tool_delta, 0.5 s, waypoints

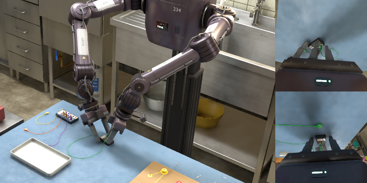R -82 1160 1583, 42 82 -40, 70 -1 72, 54. L -54 1143 1548, -39 92 0, 2 0 -100, 24. Camera 2029, 3 51 86, 100 -6 0

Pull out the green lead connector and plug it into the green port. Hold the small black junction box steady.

R500500501500500500460 L500500500500500500476
